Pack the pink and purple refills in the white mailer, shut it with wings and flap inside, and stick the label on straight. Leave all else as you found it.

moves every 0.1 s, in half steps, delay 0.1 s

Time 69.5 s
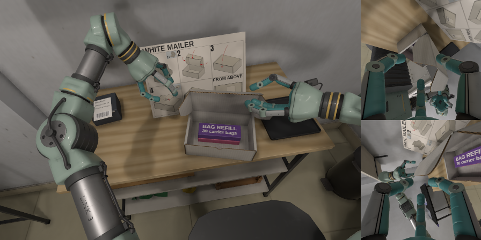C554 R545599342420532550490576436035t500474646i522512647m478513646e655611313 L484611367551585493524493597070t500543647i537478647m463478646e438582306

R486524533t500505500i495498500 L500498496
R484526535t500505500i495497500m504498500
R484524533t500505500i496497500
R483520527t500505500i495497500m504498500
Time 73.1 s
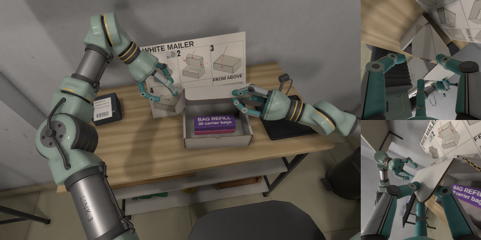C554 R538614360410501544500600498000t500490646i505504645m495503646e655629308 L484611367551586493524493597070t500543647i537478647m463478646e438582306

R495520514528494502500
R495518514526494503500
R495514512520496503500
hold
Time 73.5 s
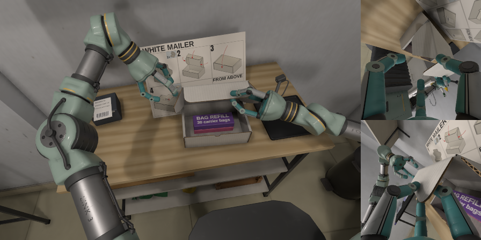C554 R538617362409493540498599514000t500490646i505504645m495503646e654631308 L484611367551586493524493597070t500543647i537478647m463478646e438582306

hold
hold
hold
R499500490500498500500 L503500486506500502500
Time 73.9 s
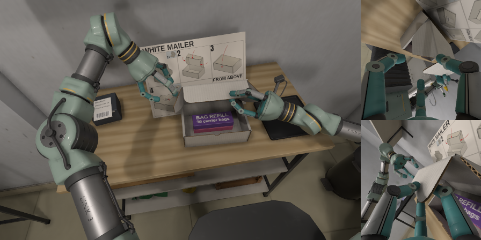C554 R537618363409491539498598518000t500490646i505504645m495503646e654632308 L484611367551586493524493597070t500543647i537478647m463478646e438582306

R503500482 L505502474512500501500
R504500472498496500500i474484477 L506504462516500501500
R506498468498496500500 L506504456518498501500
R506496466498494500500 L510504455518498501500
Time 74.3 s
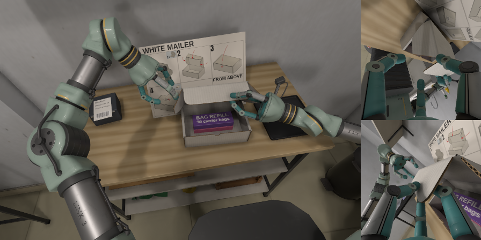C554 R538618360408491538498598517000t500490646i505504645m495503646e655632307 L485612363551586500524487596070t500543647i537478647m463478646e431585301

R506496468500494500500 L510504457516498501500
R506496468500494500500 L510504459516498501500
R506498472 L508504464514498501500
R503498478 L504502472
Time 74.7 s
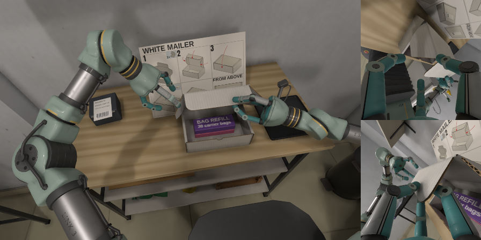C554 R539618355407491535497598517000t500490646i505504645m495503646e657631305 L486613357550586508523478595070t500543647i537478647m463478646e423589296

R501498486500498500500 L503500484506500500500
hold
hold
L500498498
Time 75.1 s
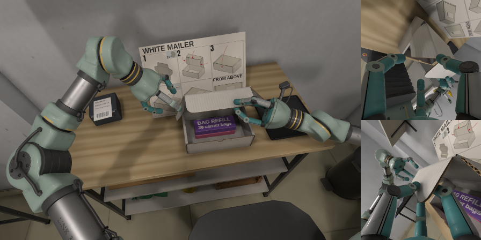C554 R539618354407491535497598517000t500490646i505504645m495503646e658631304 L487613355550586511523475594070t500543647i537478647m463478646e422590295

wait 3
L500496496
hold
hold
R500494500494502500500 L500498496
R498490502486502499500
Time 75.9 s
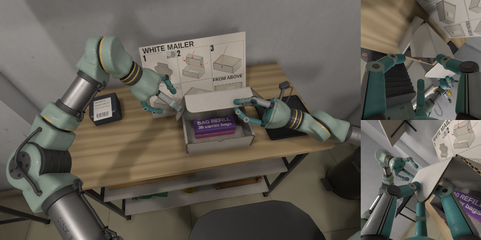C554 R539618354407491535497599517000t500490646i505504645m495503646e658631304 L486613355550586511523475594070t500543647i537478647m463478646e422590295

R498486504480504497500
R498484506476504497500
R498482506476504497500
R498482508476504497500
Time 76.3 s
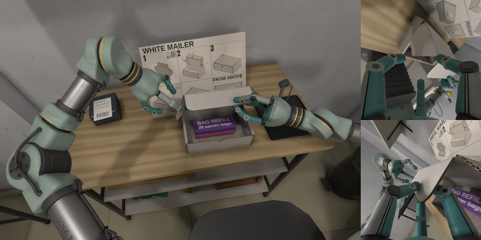C554 R539616355407496537499600506000t500490646i505504645m495503646e658628306 L486613355550586511523475594070t500543647i537478647m463478646e422590295

R498484508476504495500
R499484510476504495500
R499482512476504495500
R497482516476504497500 L500496498498500500500
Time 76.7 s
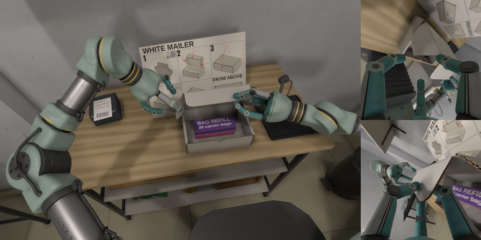C554 R539614357408504539501600492000t500491646i505504645m495503646e657622308 L486613355550586511523475594070t500543647i537478647m463478646e422590295

R497480520476502497500 L498492504492500500500
R497480522476502497500 L495488514484500499500
R497478526476500497500 L491486523474502497500
R496480528476500497500 L490484529468502496500
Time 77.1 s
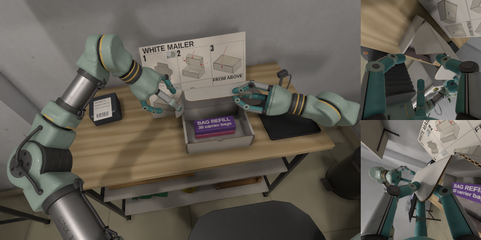C554 R539611360409510539502598479000t500491646i505504645m495503646e656616311 L486612356550586506523480595070t500543647i537478647m463478646e425588297

R496484536486500499500 L490484535466502496500
R494492540496500500500 L494486540468502498500
R496504530510500501500 L498494544478500499500
R497514516518500501500 L507502546
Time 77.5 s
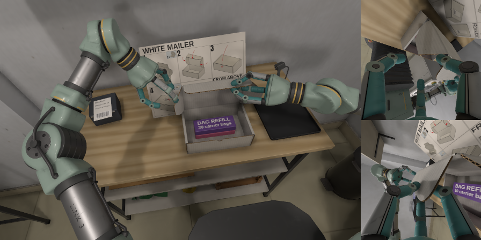C554 R538609366409514538503596471000t500490646i505504645m495503646e654611313 L484610362552585489524498597070t500543647i537478647m463478646e437582305

R498520502524500501500 L506506532496500500500
R500522496526502503500
R500522494526502503500
R500522494526500503500
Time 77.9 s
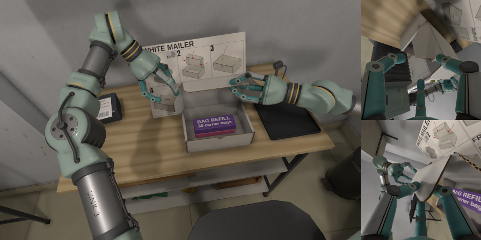C554 R538611368409508540502599483000t500490646i505503645m495503646e654617312 L485611367552584486524502597070t500543647i537478647m463478646e443580308

R500520496524500503500
R500522498524500503500
R498520498522500503500
R500518498522500503500m527484475
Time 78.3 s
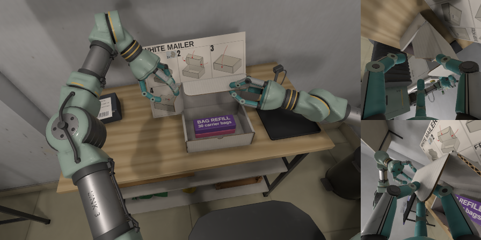C554 R538614368409501540500600497000t500490646i505503645m495503646e654622311 L485611367552584486524501597070t500543647i537478647m463478646e443580308

R500514498
hold
hold
hold
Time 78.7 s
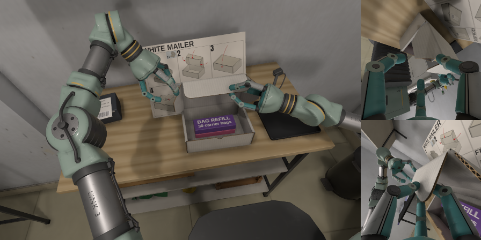C554 R538616368408497540499600505000t500490646i505503645m495503646e653625311 L485611367552584486524501597070t500543647i537478647m463478646e443580308

L518498507
L537500516
L553504523500502500500
L557510521
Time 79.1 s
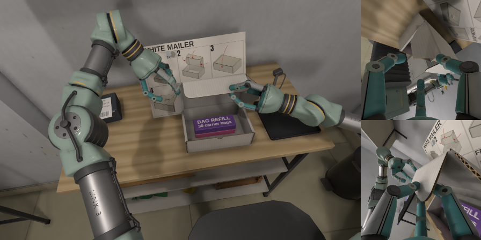C554 R538616368408497540499600505000t500490646i505503645m495503646e653625311 L488611369552584486524501597070t500543647i537478647m463478646e448580311

L551518513
L540524504
L530528496
L522526495
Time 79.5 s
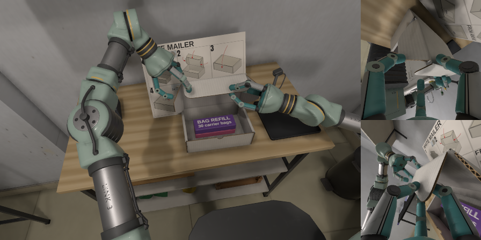C554 R538616368408497540499600505000t500490646i505503645m495503646e653625311 L496614372552584485525502597070t500543647i537478647m463478646e452582313

L514516493
L508508496
hold
hold
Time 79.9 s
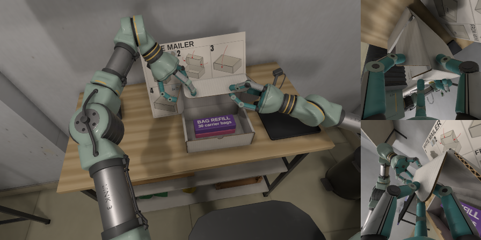C554 R538616368408497540499600505000t500491646i505503645m495504646e653625311 L499617371552584485525502597070t500543647i538478647m463478646e451584313

hold
R501500490t500513493i485491490m515491489 Li499501500
R505500482t500501500i499500500m501500500
R512500465496502496500t500499500i501501500m499501500 Lm500501501
R517498449492502494500t500498499i502501499m498501499
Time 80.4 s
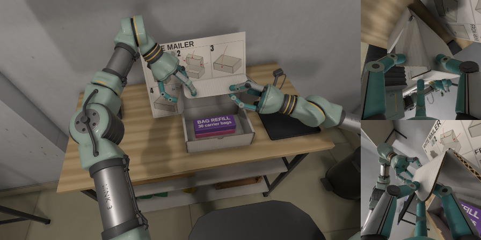C554 R538617366408497540499600505002t500489647i506504646m494505646e654627309 L499617371552584485525502597071t500543647i537479647m462477646e451584313

R523492437483502491500t500497499i503501499m497501499e529496472 Lm502502500
R524484433475502487500t500493499i507504500m492504500
R523474451467502482500t500483500i515508501m483509500 Lm504503500
R519470473461504478500t500478500i522512501m476513500 Lm505504500
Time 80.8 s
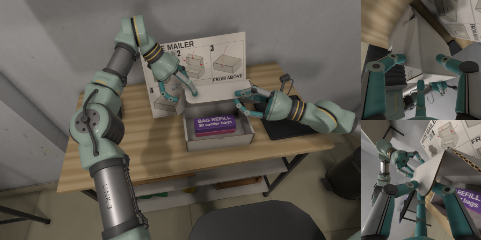C554 R542616357409506541504600495014t500483646i512507645m489507646e659624305 L499617371552584485525502597072t500543647i537479647m460477647e451584313

R514466493459504476500t500477500i528516500m476513500 Lm505504499
R512466501457504474500t500486500i520511500 Lm506504499
R510466503457502474500i509505500m492504500
R510466501457502474500i501501500 Lm506504499
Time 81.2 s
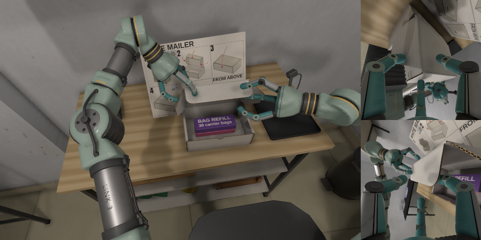C554 R545612356412527540516595472069t500458646i538522646m464521646e660611308 L499617371552584485525502597071t500543647i537479647m461478647e451584313

R510464501457504474500 Lm506504499
R512464501457504474500i499499501 Lm507504499
R512464503457504476500i498498500
R512464505457504476500i497496500 Lm508505499
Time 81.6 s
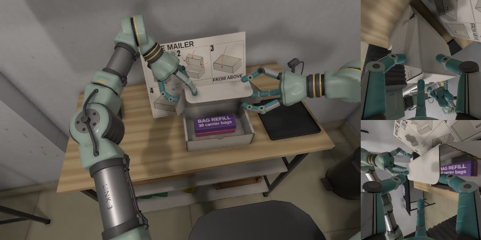C554 R547607357418548532528581449072t500457646i540525647m463521646e656601312 L499616371552584485525502597071t500543647i537479647m460478647e451584313

R511470511459504476500
R509480520459504476500i497495500 Lm508504499
R510490530461504476500i499499500
R510496536463504478500 Lm507504499
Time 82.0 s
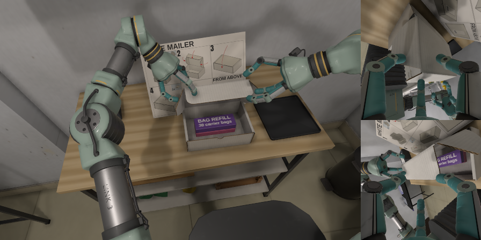C554 R550604359426564520536563431069t500457646i537520647m463521646e649592317 L499617371552584485525502597070t500543647i537479647m462479646e451584313

R508500540465504480500
R508502540465504480500i501501500 Lm507503499
R508502540465502480500
R510502540465502480500
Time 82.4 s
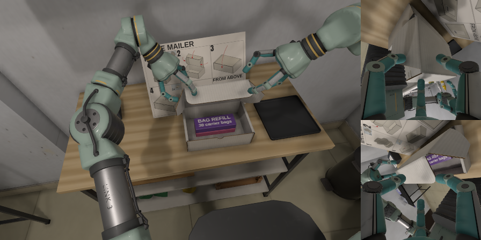C554 R552604365434575507540543419069t500457646i537521647m463521646e640586322 L499617371552584485525502597069t500543647i537479647m463479646e451584313

R508502540465504480500
R508502540465504480500 Lm507503500
R508502540465504480500
R508502540467504480500
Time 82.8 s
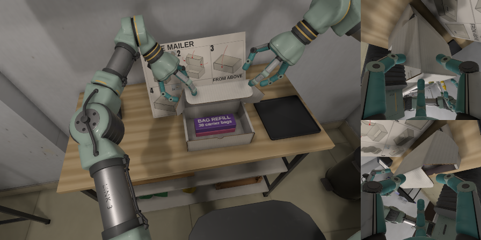C554 R554605371443582491543521412070t500457646i537521647m463521646e629580326 L499617371552584485525502597069t500543647i537479647m463479647e451584313

R508502536469504482500
R506500528475502485500
R503498516483502491500
Lm507502499
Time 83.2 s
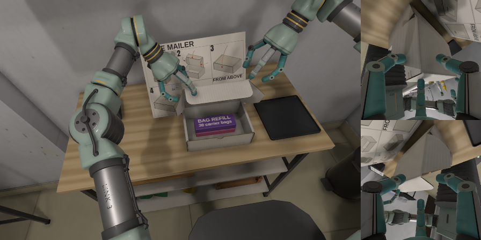C554 R555606377450584478542501409070t500457646i537521647m463521646e614575330 L499617371552584485525502597069t500543647i537479647m463479647e451584313

hold
hold
Lm506502499
hold
Lm505503499
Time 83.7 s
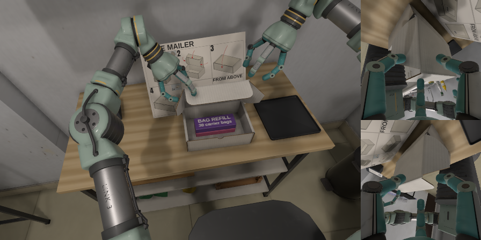C554 R555606378451584476542499409070t500457646i537521647m463521646e613575330 L499617371552584485525502597069t500543647i537479647m464479647e451584313

Lm504503499
R498500494
hold
Lm504502499
Lm503502499
hold
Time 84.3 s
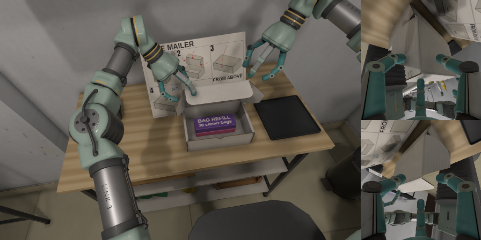C554 R555606378451584476542499409070t500457646i537521647m463521646e614575330 L499617371552584485525502597069t500543647i537479647m464479646e451584313

hold
R497506490508496498500
R497514486516490495500
R497520482522486493500
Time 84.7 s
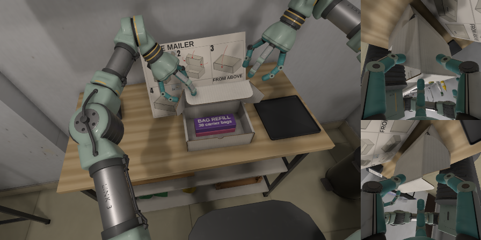C554 R555607377452585477543500410070t500457646i537521647m463521646e615575329 L499617371552584485525502597069t500543647i537479647m463479646e451584313

R497522482524486493500
R495524482526486493500 Lm503502500
R495528482526486493500
R493534484522486493500
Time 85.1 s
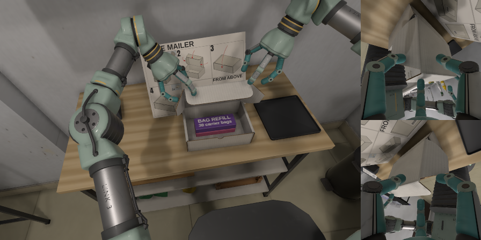C554 R555611375457589485550510414070t500457646i537521647m463521646e621577328 L499617371552584485525502597069t500543647i537479647m463479646e451584313

R493540488516490495500 L500502494502500502500
R493534490510492495500 L499504490508504502500
R496524494504494498500 L501506484512508503500m503502500
R498512494504494498500m502499501 L501506480516510503500m499499500
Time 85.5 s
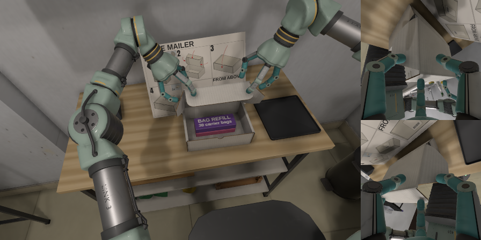C554 R554617374461591491556516418071t500457646i537521647m461523646e623579328 L499618371551585486526500597067t500543647i537479647m465480646e449585312

R496508494502494498500m502498501 L501506478518510503500m497499500
R494510494502496496500m503497501 L501512480516510503500
R492516492498500496500 L503516482514510501500m498499500
R490520495494504498500m504496500 L505520490
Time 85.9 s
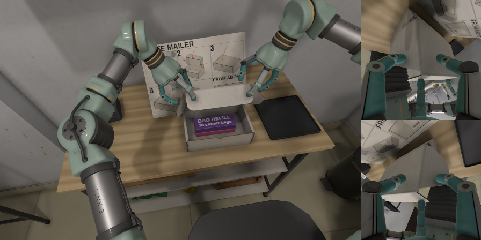C554 R553618373462592490559516420071t500457646i537521647m461523647e623580328 L499619368549587492531492595069t500543647i537479647m463479646e443587310

R490522495488508503500 L506518494500502498500
R490518495484510507500 L506514498494498496500
R492514494482510509500m502497500 L508510498490498497500
R492512494483510511500 L508508498490498497500m500500501
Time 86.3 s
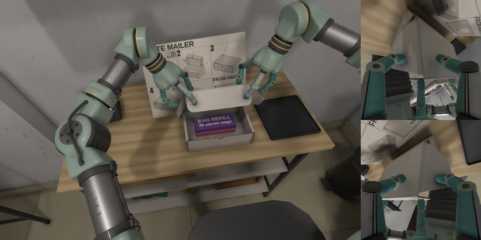C554 R552621372460591486555511417070t500457646i539521647m463522647e622582329 L500622367550586491532491594070t500543647i537479647m462478646e443589310

R490512495483510511500i498501500 L508506498492498496500i500499500
R490512495481510511500i497501500m501497500 L506506498492496496500
R488512495481510511500 L508506498490496495500m501501500
R486514493483508513500i494502500m500497500 L508508496489496491500m502501500
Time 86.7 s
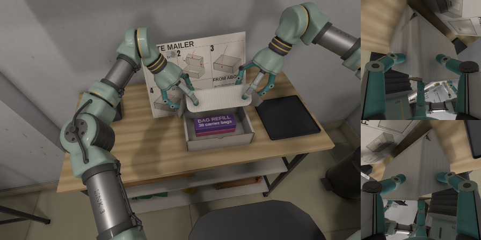C554 R551623372454587479550506414071t500457646i541520646m464522647e622585330 L501623368551585487531495595072t500543647i539479647m462477647e444590311

R486514493485508515500 L508510496491496486500
R485516491487506519500i491502500 L510510495493496482500i496499500m502502500
R488514493487506521500i491501500 L508510496495496480500
R490512493489506521500i493501500m501497499 L510510495495496480500i495500500
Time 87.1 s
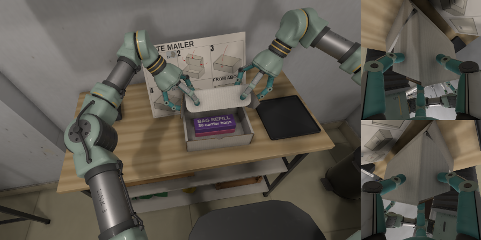C554 R550624372447581474547503412071t500457646i538522646m463522647e623590331 L501624367557581484529498596072t500543647i540478646m463477647e444593312

R492510494489504519500i494501500 L510510495495496480500i494501500m501502500
L510508495i494501500m501503500
Ri497500500m501497500 Li496501500
Ri499499500
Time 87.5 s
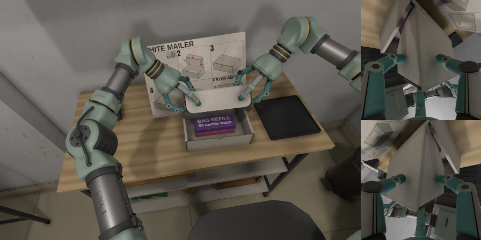C554 R548626371440574471546502411068t500457646i533523646m462522646e624594331 L503626367565575483527498596070t500543647i536478646m463477647e443597311

Ri500499500
Ri501499500 Li499501500m501503499
Ri501499500
R498504492504500504500i502499500 L502504492504502498500i500501500m501503499
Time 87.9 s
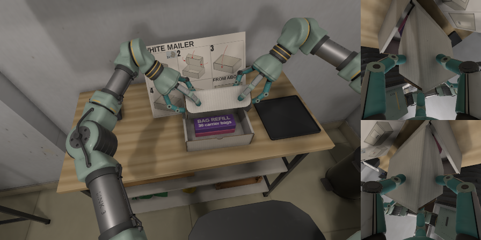C554 R548626371439574471545502411069t500457646i534522646m462521646e624594331 L503626367565574483527498596069t500543647i535479646m463478646e443597311

R499514482509498510500i502499500 L503514482512506493500
R500524470517494513500i502498501m502498501 L502522472517508489500i501500500
R502530464521492515500 L502528466523510489500m502503500
R500528464527494513500 L502528466528508492500
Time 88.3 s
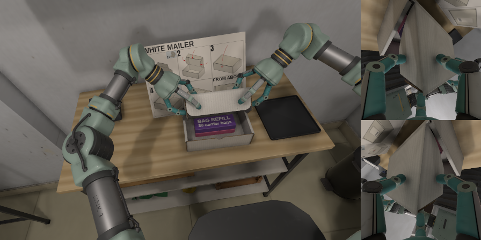C554 R548629368436572474547511413070t500457646i537521647m461520647e630599329 L503629364568572486531489595070t500543647i536478646m462479646e437602308

R500526468530496506500i500499500m503499500 L502526468530506500500
R500526472532498500500 L502524472532502504500i501500500m503502500
R501524474534498496500m504499500 L503522474532500508500
R503526474534500494500m504500499 L503522476533500510500m504501501e471530476
